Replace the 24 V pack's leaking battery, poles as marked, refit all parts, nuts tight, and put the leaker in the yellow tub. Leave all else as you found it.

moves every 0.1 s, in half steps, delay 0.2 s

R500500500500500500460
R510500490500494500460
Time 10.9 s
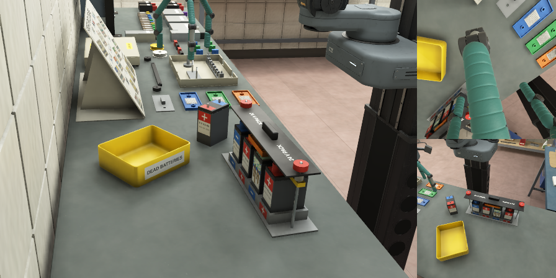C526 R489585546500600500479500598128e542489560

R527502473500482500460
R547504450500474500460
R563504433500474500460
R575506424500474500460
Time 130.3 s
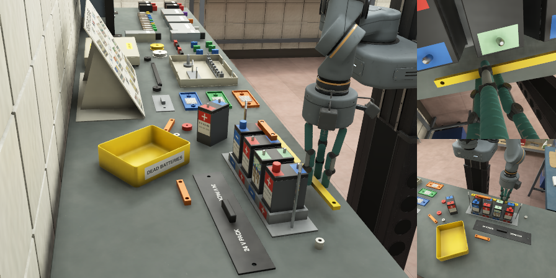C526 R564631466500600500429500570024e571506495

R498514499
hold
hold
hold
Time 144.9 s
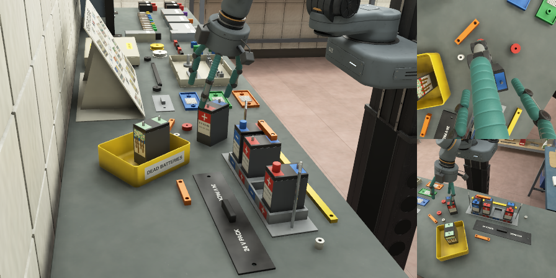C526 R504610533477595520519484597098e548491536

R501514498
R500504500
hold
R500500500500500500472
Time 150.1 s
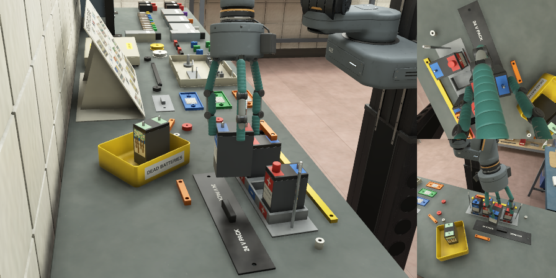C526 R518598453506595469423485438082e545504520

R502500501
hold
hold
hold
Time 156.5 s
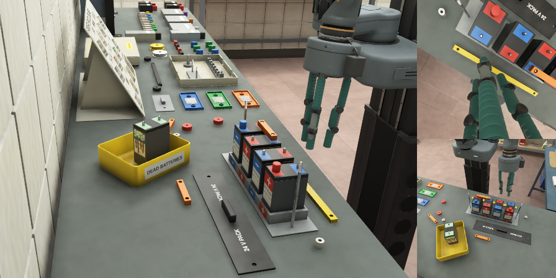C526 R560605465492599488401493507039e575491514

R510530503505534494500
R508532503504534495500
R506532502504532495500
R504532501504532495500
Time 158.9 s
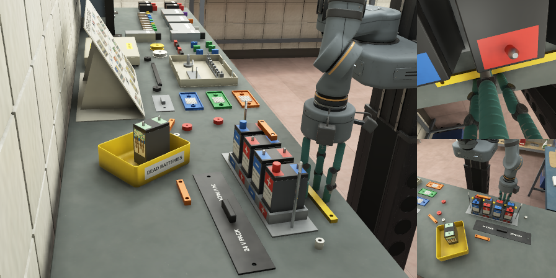C526 R564636466500600500429500570039e570510493

hold
hold
hold
hold
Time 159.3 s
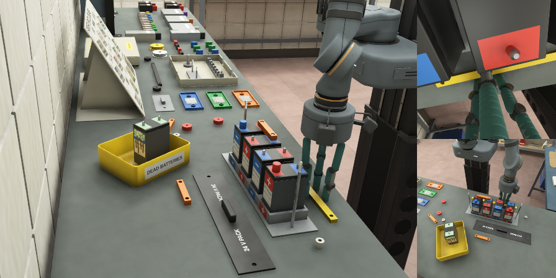C526 R564636466500600500429500570026e570510493

hold
hold
hold
hold
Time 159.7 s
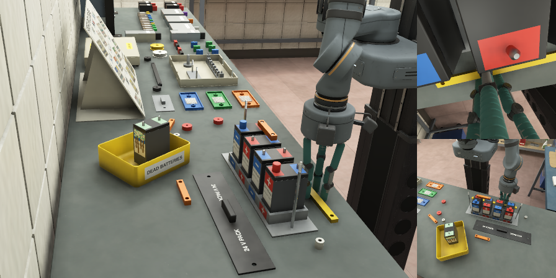C526 R564636466500600500429500570025e570510493

hold
R500480500
R500456500
R496430499
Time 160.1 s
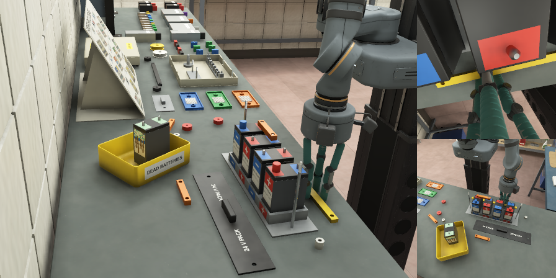C526 R564634466500600500429500570024e570509494

R491414498
R485408493
R476410489
R464416484
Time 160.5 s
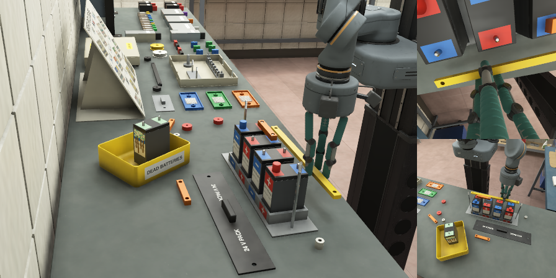C526 R562616465500600500429500570024e572498504

R452424480
R443436476
R437448473
R444464477
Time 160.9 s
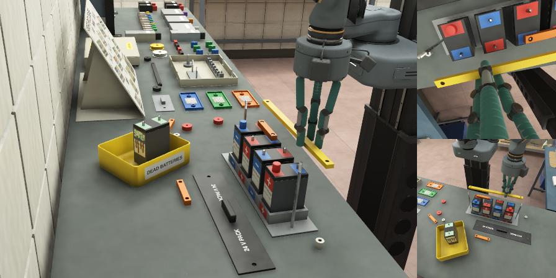C526 R553599461500600500429500570024e569495508

R460480484
R477500490
R487514495
hold
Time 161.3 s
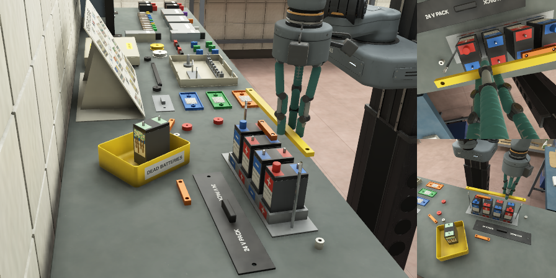C526 R544595457501600500429500570024e565498507

R498504499
hold
hold
R500502500
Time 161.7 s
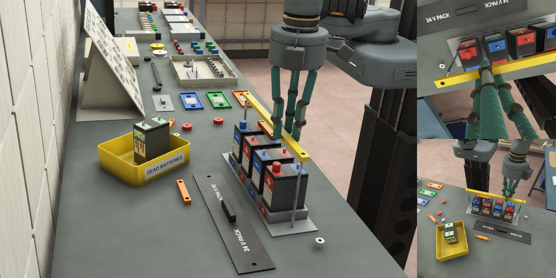C526 R543596457500600500429500570024e565498506

hold
R499504502
R499504502
R500504500
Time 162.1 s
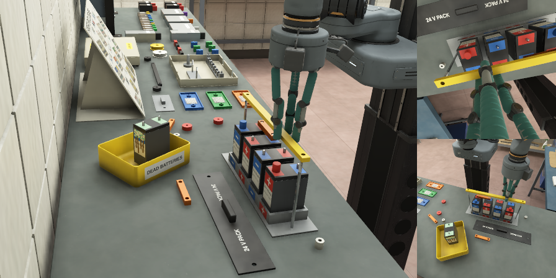C526 R543597457500600500429500570024e565498506

R500504500
R500506500
R500508500
R500510500
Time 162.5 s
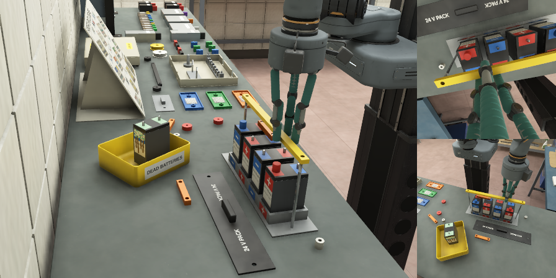C526 R543598457500600500429500570024e564499506

R500510500
hold
hold
R499500502
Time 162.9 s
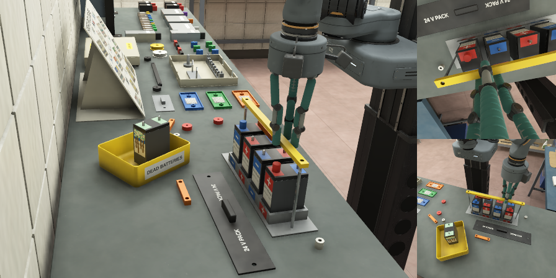C526 R543600457500600500429500570024e564499505

hold
hold
hold
R500508500
R500516500
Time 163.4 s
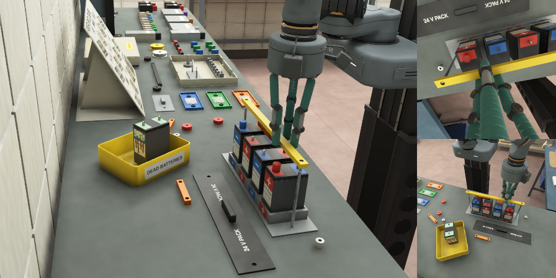C526 R543600457500600500429500570024e564499505

R500520500
R500518500
R500512500
hold
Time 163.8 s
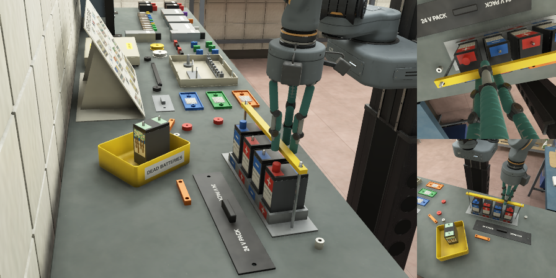C526 R543604457500600500429500570024e563501504

hold
hold
R500506500
R501512498
R500516500
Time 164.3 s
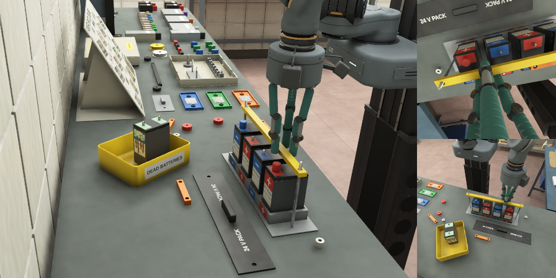C526 R543605457500600500429500570024e563501504

R500518500
R500518500
R500514500500498500510
R500508500500498500507
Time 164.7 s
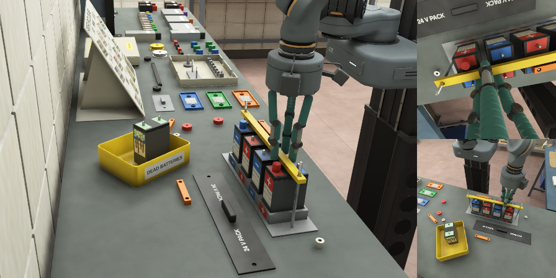C526 R543609457500600500429500570024e562503502

hold
hold
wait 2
R500476500500502500500
R499452502499504502540
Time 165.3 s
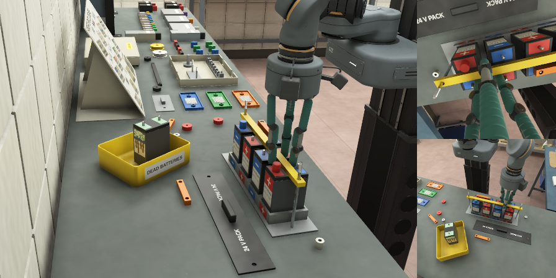C526 R543610457500600500428500570031e562503502

R491440511500506503540
R484440523500508503540
R470452538500510503540
R457466555500510503540
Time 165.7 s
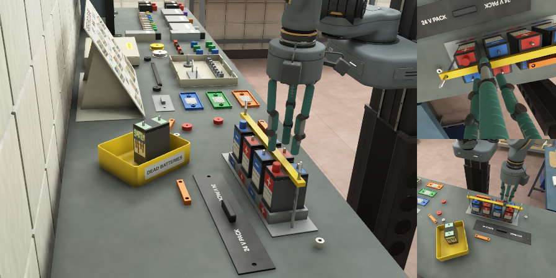C526 R542599458499600500431499572043e564498508

R444482571500510503540
R437496583500508503540
R435508586499508504536
R433516585501510506500
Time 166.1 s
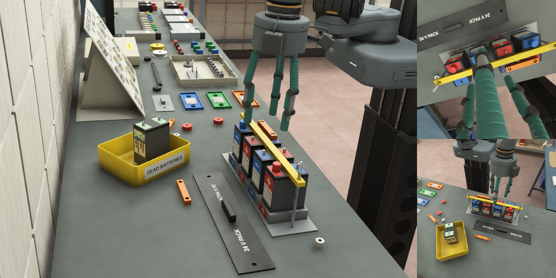C526 R531593471496600499436498577078e560493519

R436524585502510504500
R436528585500510503500
R436528585500510503500
R433528585501510506500
